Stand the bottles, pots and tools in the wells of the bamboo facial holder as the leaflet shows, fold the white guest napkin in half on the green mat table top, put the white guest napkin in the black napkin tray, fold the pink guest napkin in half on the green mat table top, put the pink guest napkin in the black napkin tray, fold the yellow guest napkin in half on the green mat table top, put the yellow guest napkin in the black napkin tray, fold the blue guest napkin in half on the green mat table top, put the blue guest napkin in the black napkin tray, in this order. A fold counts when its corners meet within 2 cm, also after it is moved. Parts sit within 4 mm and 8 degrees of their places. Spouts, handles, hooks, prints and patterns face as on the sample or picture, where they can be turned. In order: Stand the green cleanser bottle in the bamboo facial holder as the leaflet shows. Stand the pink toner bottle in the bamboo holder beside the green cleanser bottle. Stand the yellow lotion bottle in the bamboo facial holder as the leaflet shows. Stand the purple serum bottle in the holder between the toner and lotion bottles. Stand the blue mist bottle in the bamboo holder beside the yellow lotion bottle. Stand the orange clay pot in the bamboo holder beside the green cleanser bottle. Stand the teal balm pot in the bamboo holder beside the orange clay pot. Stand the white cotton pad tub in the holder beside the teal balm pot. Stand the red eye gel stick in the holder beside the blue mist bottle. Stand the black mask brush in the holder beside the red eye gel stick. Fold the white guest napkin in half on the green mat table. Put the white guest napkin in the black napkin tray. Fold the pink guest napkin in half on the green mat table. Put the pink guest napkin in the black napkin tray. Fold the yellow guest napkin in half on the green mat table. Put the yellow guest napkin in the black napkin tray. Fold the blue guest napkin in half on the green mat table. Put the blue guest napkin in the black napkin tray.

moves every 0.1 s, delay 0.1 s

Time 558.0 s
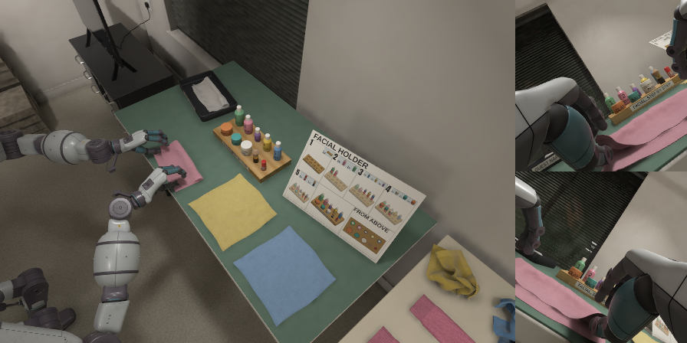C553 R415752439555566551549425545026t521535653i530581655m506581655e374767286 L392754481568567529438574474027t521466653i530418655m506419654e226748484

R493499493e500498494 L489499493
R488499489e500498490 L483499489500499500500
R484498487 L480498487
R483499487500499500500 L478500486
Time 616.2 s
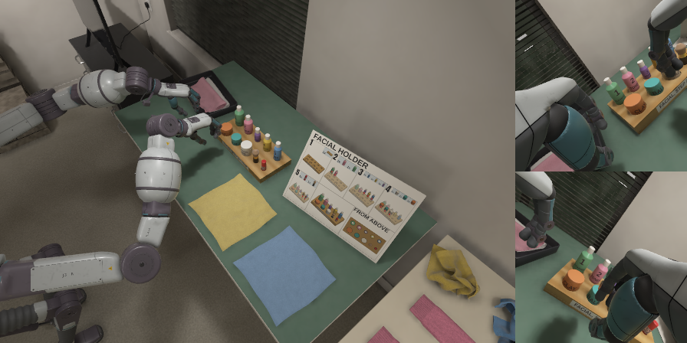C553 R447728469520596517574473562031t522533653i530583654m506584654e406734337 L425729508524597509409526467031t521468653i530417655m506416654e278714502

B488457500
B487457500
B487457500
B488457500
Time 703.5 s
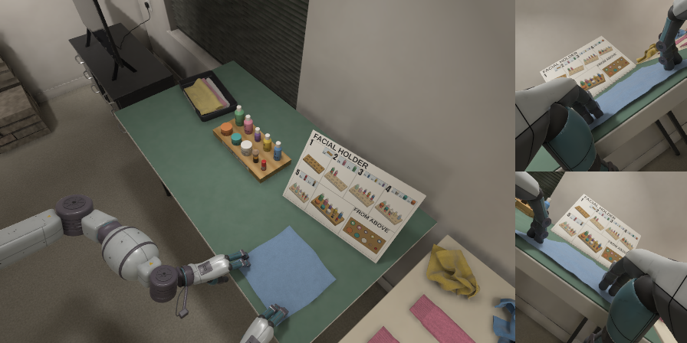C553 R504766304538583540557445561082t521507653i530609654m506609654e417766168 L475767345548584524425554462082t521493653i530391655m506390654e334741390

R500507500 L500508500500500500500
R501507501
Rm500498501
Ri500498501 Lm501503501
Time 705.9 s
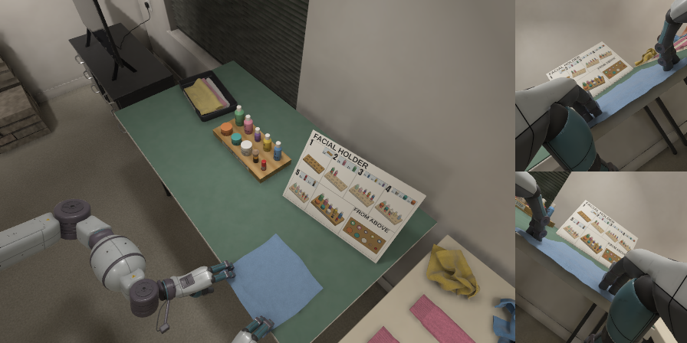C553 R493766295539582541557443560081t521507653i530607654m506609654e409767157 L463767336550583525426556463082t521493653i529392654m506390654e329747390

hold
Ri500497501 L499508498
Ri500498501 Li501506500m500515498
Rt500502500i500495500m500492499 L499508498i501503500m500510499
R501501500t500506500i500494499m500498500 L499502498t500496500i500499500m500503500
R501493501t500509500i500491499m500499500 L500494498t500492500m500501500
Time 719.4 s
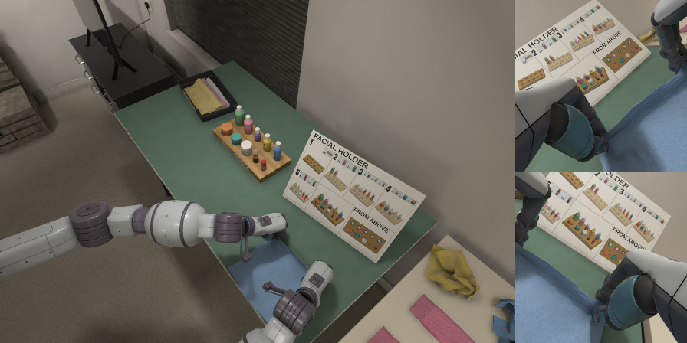C553 R543753335518596520566473570000t522550654i530567655m506561654e445741222 L514754373523597512414526457000t519452654i526437655m506439655e365721370

R504500503 L504500503
R505500504 L504500504
R504501503 L504501504
R502499502 L502499503
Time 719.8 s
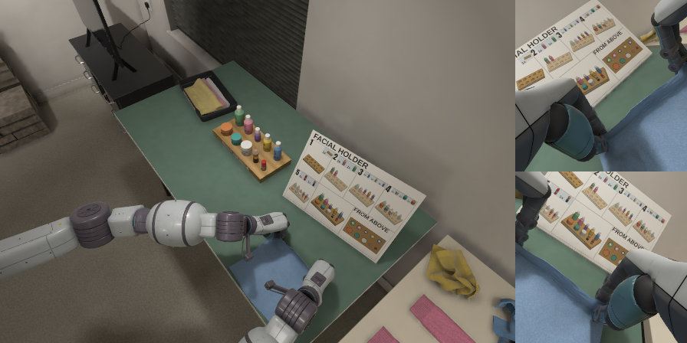C553 R545754336518596520566473570000t522550654i530567655m506561654e446740224 L516755374523597512414526457000t519452654i526437655m506439655e366720369

R501497500 L500497500
R497494497501500498500 L496495497501500498500
R492492493503500497500 L492493494502500496500
R486490489505500495500e497511472 L486490490503500494500e483508518
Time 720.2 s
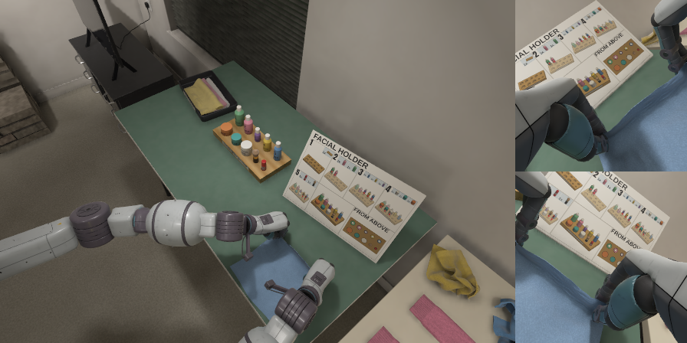C553 R544752336520596520566472570000t522550654i530567655m506561654e446740224 L515753373525596513414528457000t519452654i526437655m506439655e365720369

R483488486506500494500 L483487486504500493500e480509520
R481488484507500494500 L481488484505500492500e479512519
R480490483508500494500 L480490483504500491500e479515516
R480493482508499493500 L480493483504500491500e479516514
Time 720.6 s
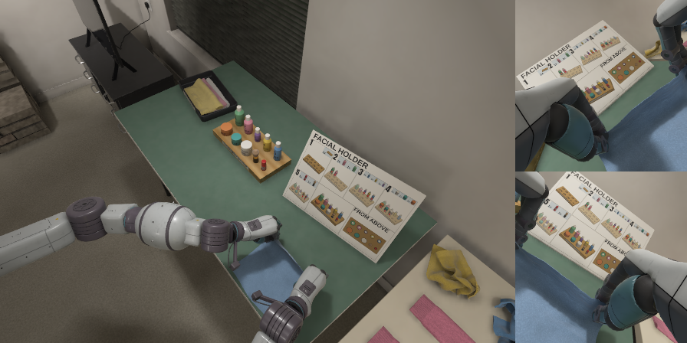C553 R538747330528592529563460566000t522550654i530567655m506561654e444745212 L509748368535592518418540459000t519452654i526437655m506439655e358724377

R479495482508499493500 L479496483505500491500e480518512
R478499482508500493500 L479499482505500491500e481520509
R478501482508500494500 L479501482505500491500e481520507
R478503483507499494500 L479503482504500492500e483519506
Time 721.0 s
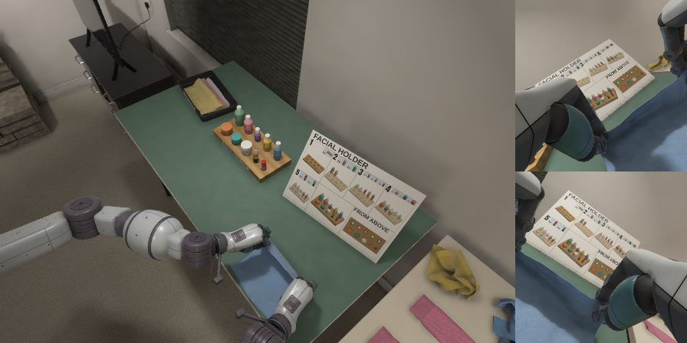C553 R530745323537585538558447561000t522550654i530567655m506561654e438753197 L501746361547585524424553462000t519452654i526437655m506440655e350731382

R479506483505499495500 L479507483504500494500e484519504
R481508485504500496500 L482508485503500495500e486518502
R484507487504500497500 L485508487502500495500e488515501
R487507490503500497500 L488508489502500496500
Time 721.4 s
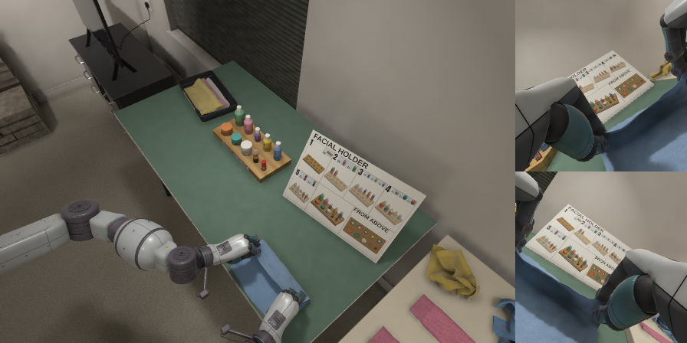C553 R521747316543578545554438557000t522550654i530567655m506561654e429761184 L492748354556578528430562465000t519452654i526437655m506440654e342741384

R491505493502500498500 L491506492
R495503496 L495503496501500499500
L498501499
hold
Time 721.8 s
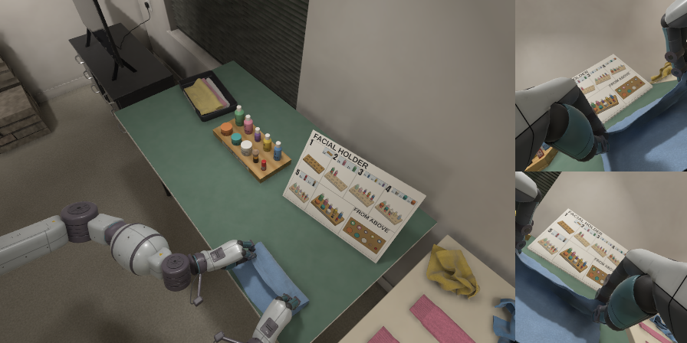C553 R518748314545576547553435555000t522550654i530567655m506561654e426763181 L489750352558576529432565466000t519452654i526437654m506440654e340743384

hold
hold
R498502498501500499500 L498502498500500499500
R495504496503500498500 L494504496501500497500
R491507493504499497500 L491506493502500496500
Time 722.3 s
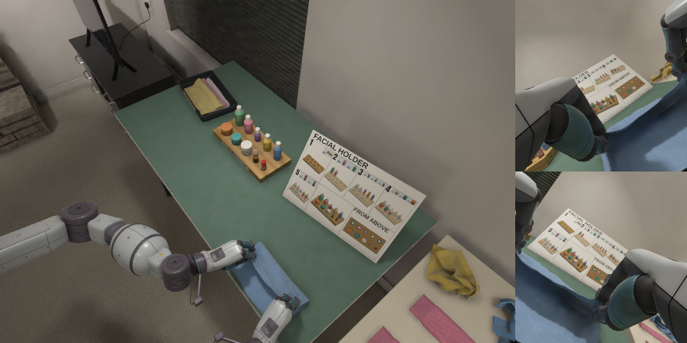C553 R518749314545576547552435555000t522550654i530567655m506561654e425765180 L489750352558576529432565466000t519452654i526437654m506440654e339745384

R489507492504499496500 L489507492503500495500
R488508491504500495500 L488509491503500495500e490512500
R488510492504500496500 L488510492503500495500e490512500
R490509493504500497500 L490509493502500496500e491511499
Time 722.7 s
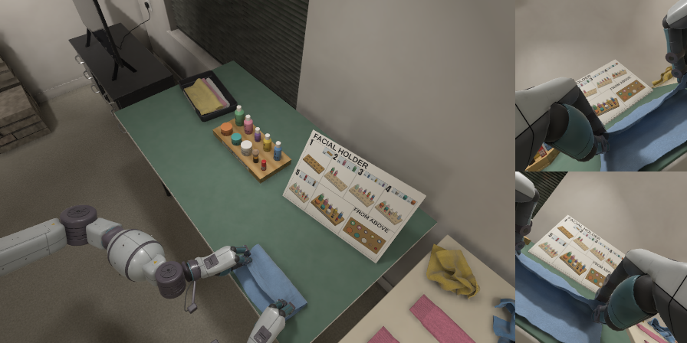C553 R514751311548571551549430552000t522550654i530567655m506561654e420769176 L485752349563571531436570469000t519452654i526438654m506440654e336749384

R492508493503500498500 L491509493502500497500e493510498
R494506495 L493506494
R495506497501500499500 L495506496501500498500
hold
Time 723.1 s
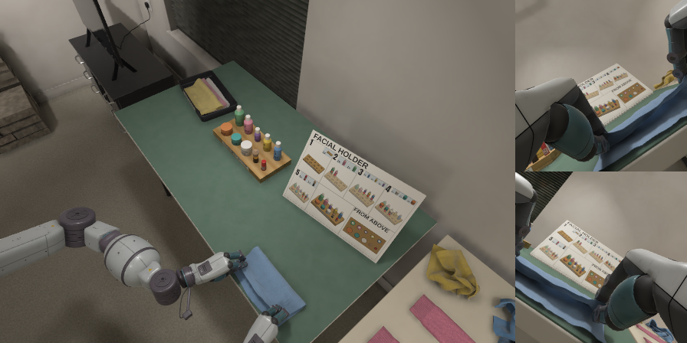C553 R511754308551567554546426549000t522550654i530567655m506560654e414773174 L481755346566568533439574470000t519452654i526438654m506440654e333752384

hold
L500499500
hold
hold
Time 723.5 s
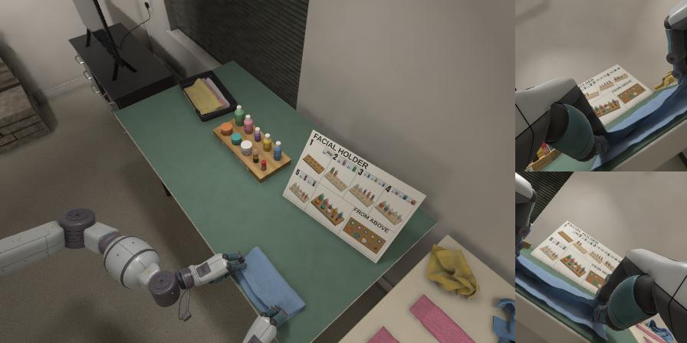C553 R510755308551567554546425548000t522550654i530567655m506560654e413774173 L481756346567566533440575471000t519452654i526438654m506440654e332753384

hold
Rt502523491i499485494m500495497 Lt504477491i503516494m500504497
Rt500508496i499496497m500505499 Lt503491496i503502499m500494499
Rt499491499i499512500m500515500 Lt502507499i502486500m500483500
Rt499485499i499516500 Lt501512499i501481500
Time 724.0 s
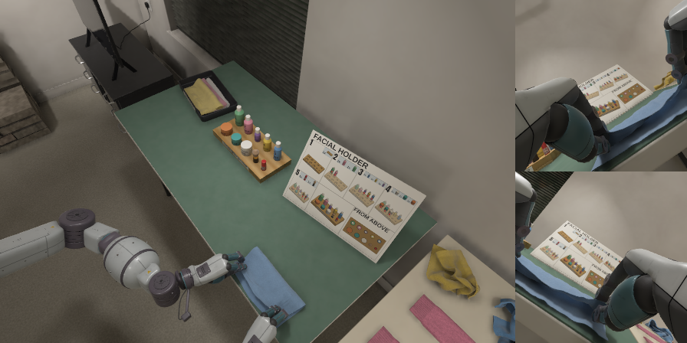C553 R510755308551567554546425548000t522550653i530568655m506563653e413774173 L481756346567567533440575471000t520454654i529438655m506438653e332753384

Rt500482500i500515500m500519501 Lt501514500i501479499m500484501
Rt500490501i500506500m500510501 Lt500509500i501488499
Li500496500
Ri500499500m500500501 Lt500504501i500501500
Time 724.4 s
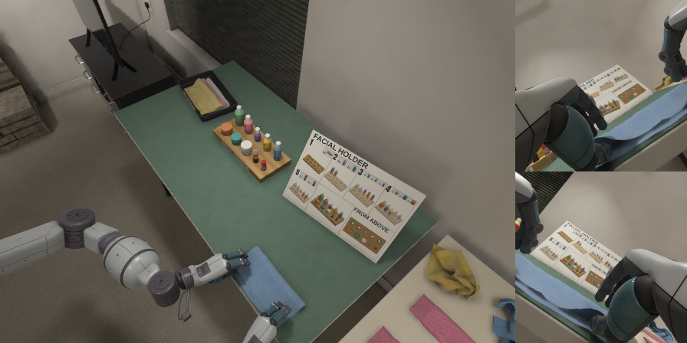C553 R510755308551566554546425548025t521536653i530582655m506582655e413774173 L481756346567566533440575471024t522463652i530417654m506419654e332753384

Rm500499500 Lt500505501
R500501500t500497501
R500500500 L501500500t500506501
R501499500t500496500 L501499500
R501498501 L501498500t500506502
R501497501t500496500 L501497500t500506502
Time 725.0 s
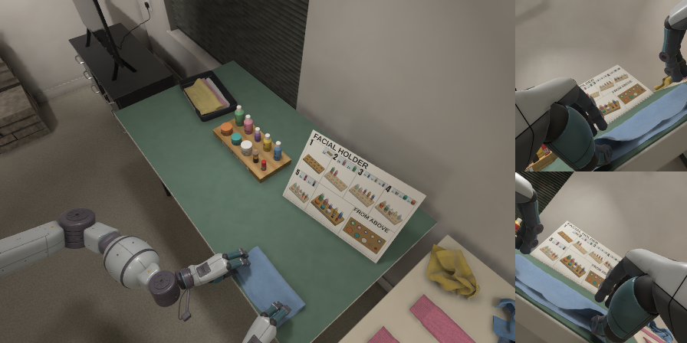C553 R510754308551567554546425548026t522535653i530581655m506581655e413774173 L481755346567566533440575471026t521464653i530418654m506418654e332753384

R501497501 L500497501
R501497500t500499500 L500497501
R500497500t500502500 L500497501
R500497500 Lt500501500
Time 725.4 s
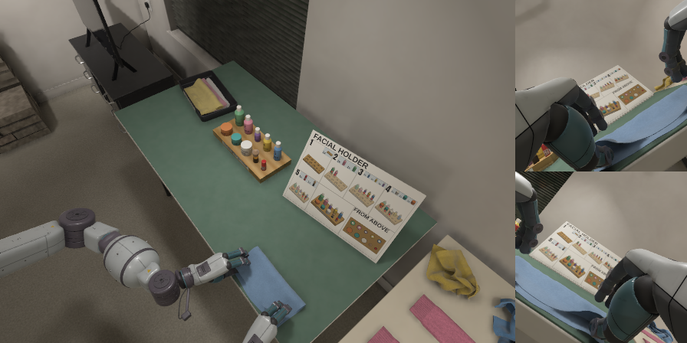C553 R511753308551567554546425548029t521532653i530581655m506581655e414773174 L481754346567566533440575471030t521469654i530418654m506418654e332753384

L501498500t500498499
Lt500496499
hold
hold
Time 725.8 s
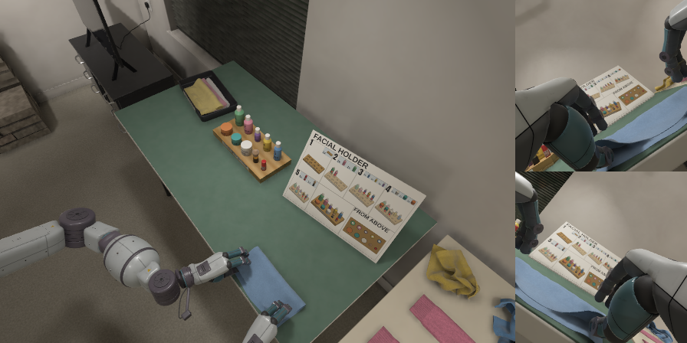C553 R511753308551567554546425548027t522534653i530581655m506581655e414773174 L481753346567566533440575471028t521467654i530418654m506418654e333752384

hold
R498500497 L496500498
R495500494 L492500496
R491499491 L488500494e495500503
R489498489 L486499493
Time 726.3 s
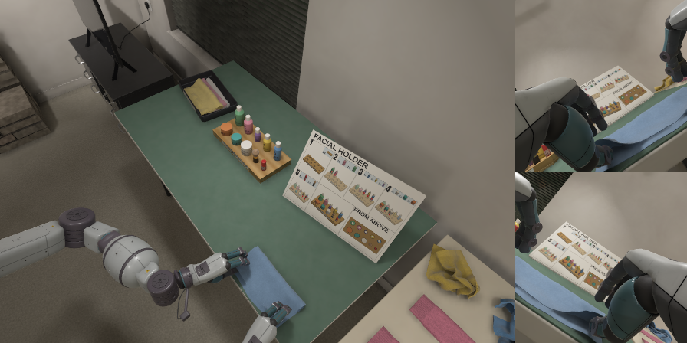C553 R509753307551567554546425548027t521535653i530581655m506581655e412773171 L479754345567567533440575471027t521466653i530418654m506418654e331753384

R489497488499500501500 L486498493499500501500
R489497488498500502500 L486497492499500503500
R489494490497500502500 L487494492498499504500
R489492491496500503500 L489492492498500505500
